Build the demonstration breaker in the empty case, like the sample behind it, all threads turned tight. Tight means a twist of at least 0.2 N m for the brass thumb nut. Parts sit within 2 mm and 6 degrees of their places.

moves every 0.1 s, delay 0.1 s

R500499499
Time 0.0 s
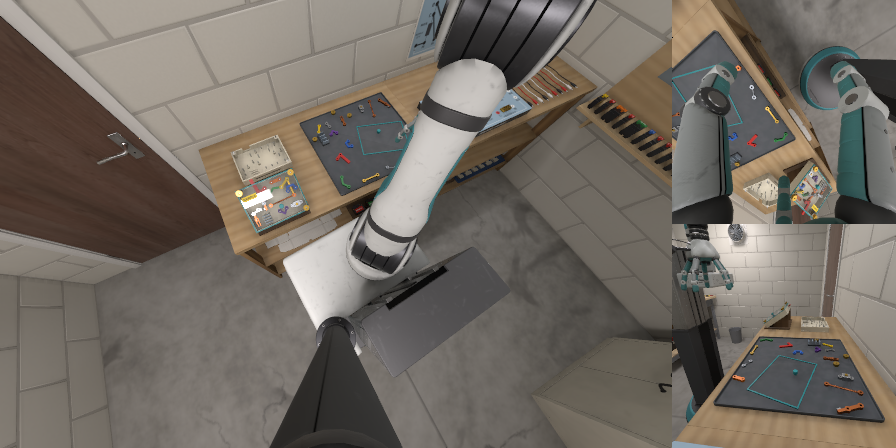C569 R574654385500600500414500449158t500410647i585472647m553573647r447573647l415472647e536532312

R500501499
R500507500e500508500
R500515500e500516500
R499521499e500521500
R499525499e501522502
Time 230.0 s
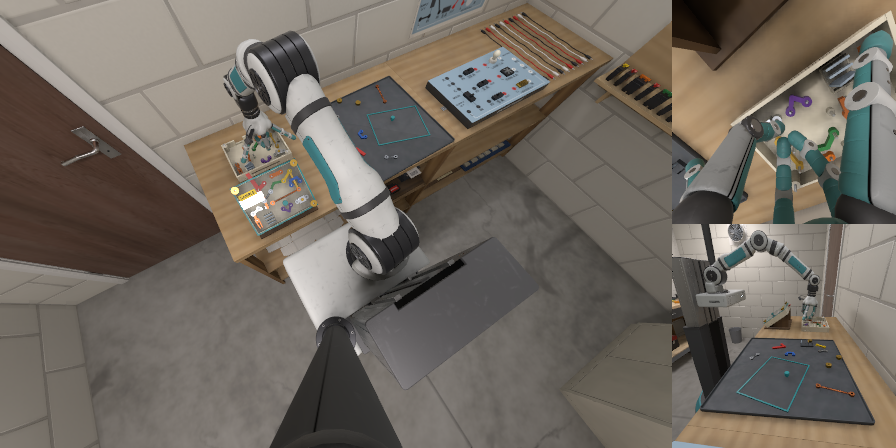C569 R434686411505600494449508586009t500488646i610464632m508511647r492510647l390465632e482567346

R559498530502499501500l496499496
R559497530502499502500i504499496
R559497530502499502500l496498496
R559498530502500501500
R558498530502500501500
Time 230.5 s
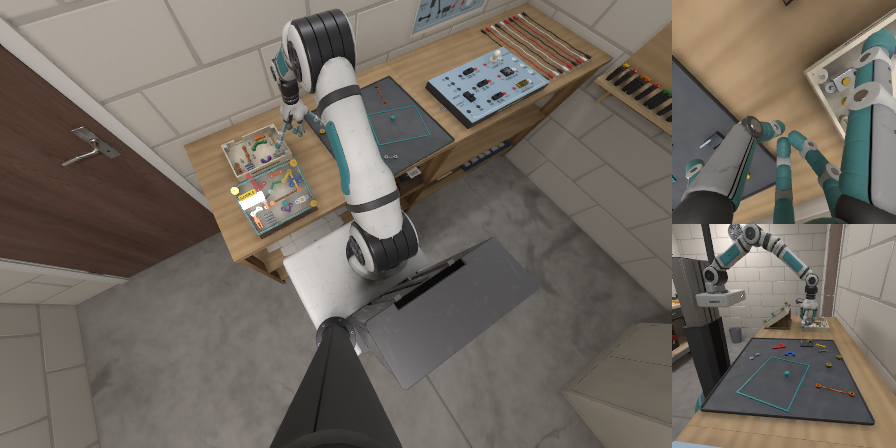C569 R466686428502600497447504585009t500488646i611464631m508511647r492510647l389464631e498564353

R556498529502499501500l498499498
R552498527502499501500l499500499
R544500523
R536502518501500500500
R524506511
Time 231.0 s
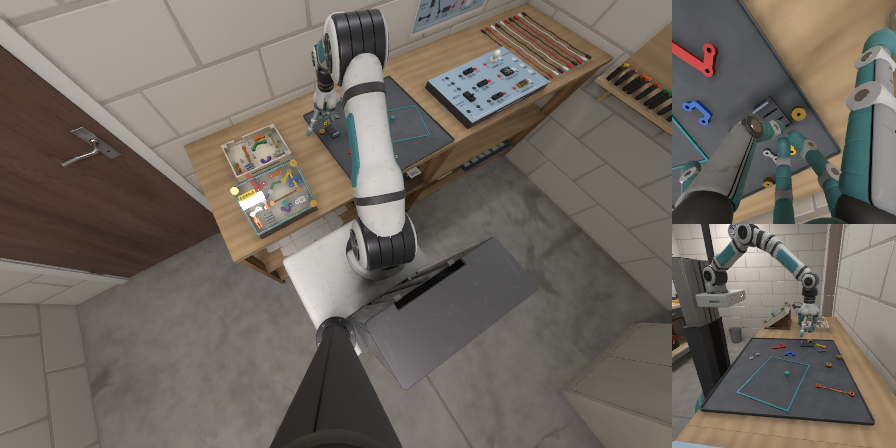C569 R493686443500600499446501584009t500488646i611464631m508511647r492510647l387463629e510568359

R514508506
R506505503
R502502500501500500500
hold
hold
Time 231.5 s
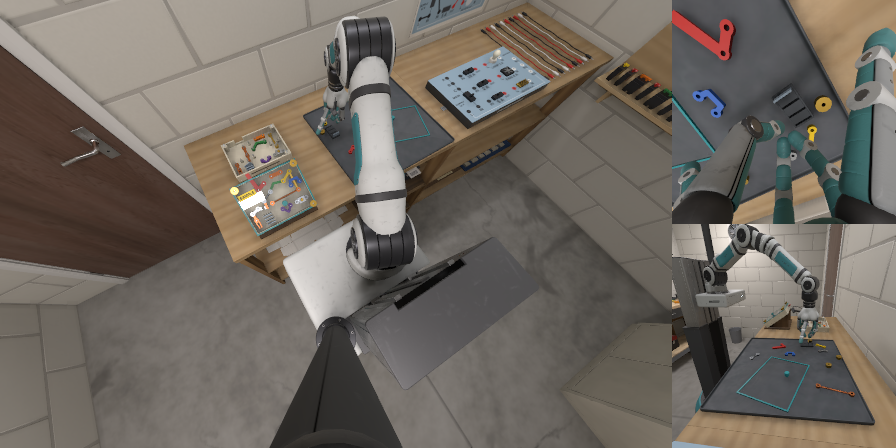C569 R499689445500600500446500584009t500488646i611464631m508511647r492510647l387463629e512570360

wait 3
R500499499
R499499499
hold
hold
R500499499
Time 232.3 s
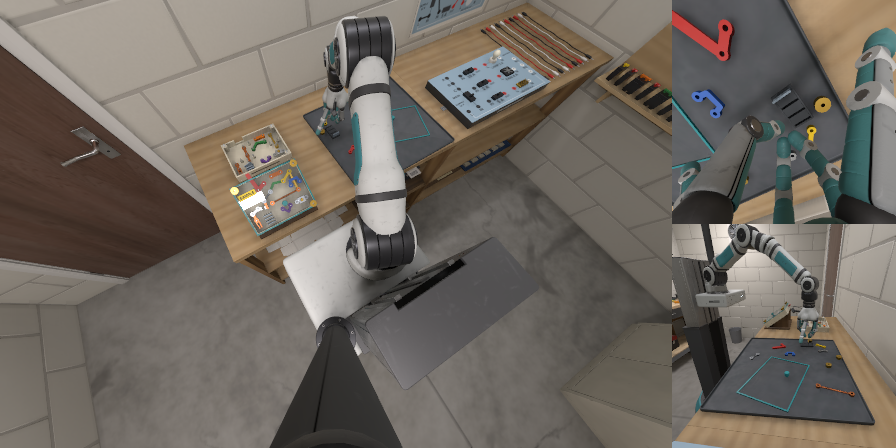C569 R498689445500600500446500584009t500488646i611464631m508511647r492510647l387463629e512570361

hold
R500500498
R500502496
R500503493
R500507488
R500511484
R500513485
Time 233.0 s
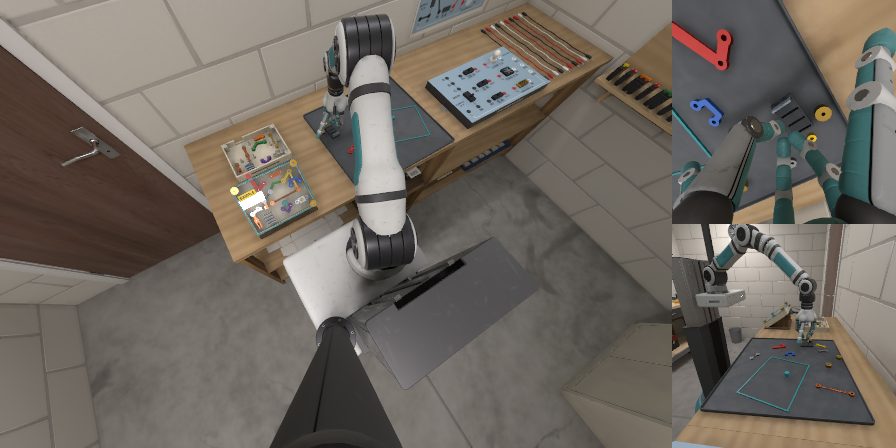C569 R498692441500600500446500584009t500488646i611464631m508511647r492510647l387463629e511569360

R500514488
R500514493
R501513496
R501508498
R501503499
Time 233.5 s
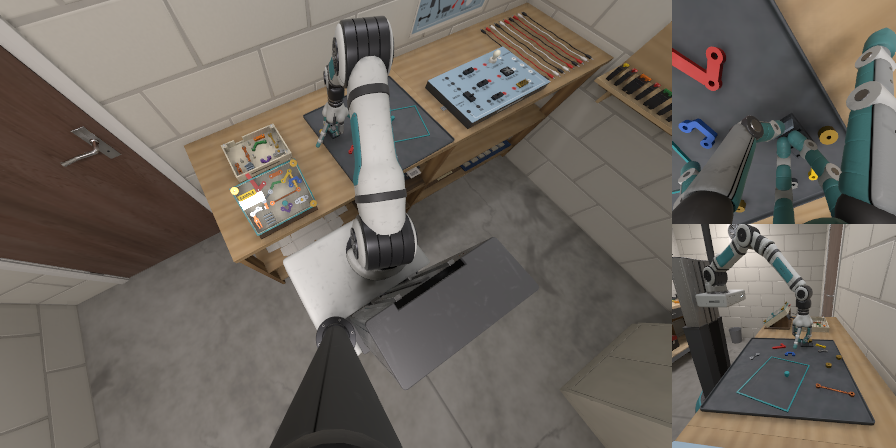C569 R498700437500600500446500584009t500488646i611464631m508511647r492510647l387463629e511571360

hold
hold
hold
Rt500501501i502499498m499498500r502498500
Rt500504501m497495500r504495500
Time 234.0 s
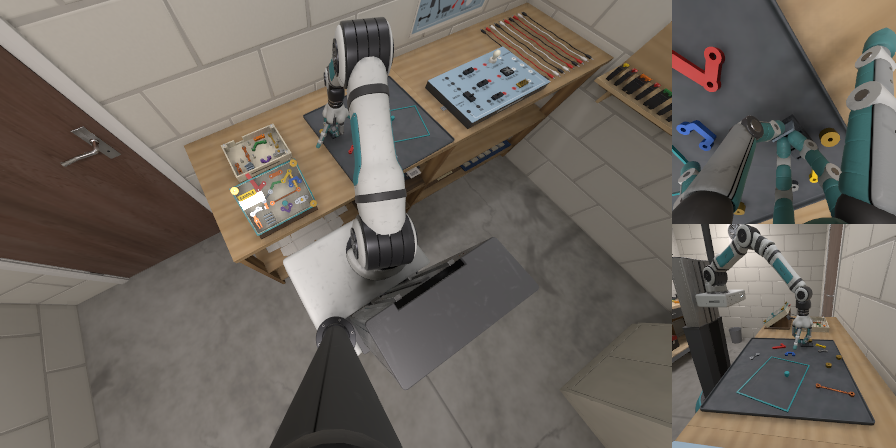C569 R498700438500600500446500584009t500488646i611464631m507510647r492510647l387463629e511571361

Rt500505500
Rt500506500m495494501r505494502
R500498499t500504498m494494500r506494500
R500493499t500510493i499500501m493492492r508491491l504501504
R499486499t500517488i496501504m489487487r512486485l506502505
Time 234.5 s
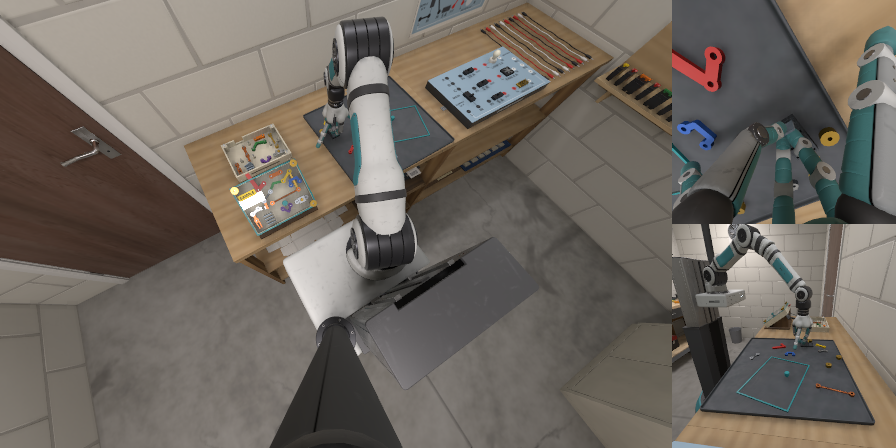C569 R498698438500600500446500584001t500491647i612464630m506506650r494506651l387463629e511570360

R496479497t500519486i493502506m488486485r512485483l506502505
R490476494t500518488i493502506r512484485l506502505
R477481489499500499500t500516490i494502505r512484487l506502505
R464488484499501497500i494502504m489484488l506502505
R451494479498501496500l506502504
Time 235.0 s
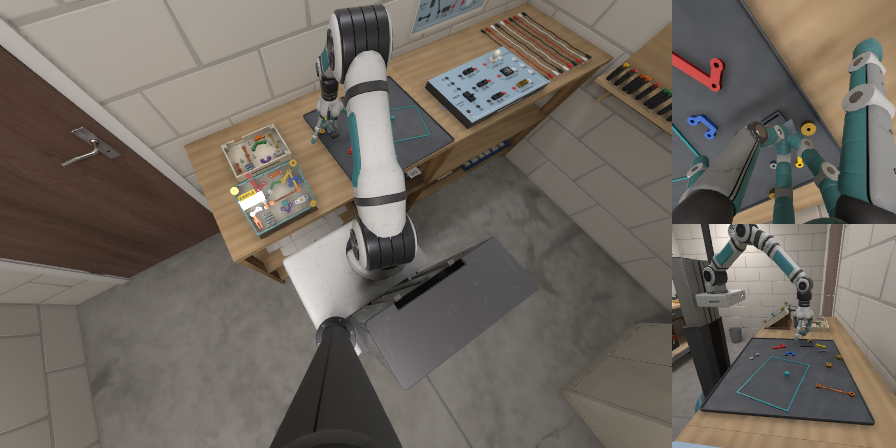C569 R488689433502600499447502585000t500494645i603467638m506507647r494507648l397466637e506564355

R443496475498500496500i497501502l506502504
R440497473498500496500i495502503
R440497473498500495500i494502504l505502503
R439497473497500495500
R439497474497500495500
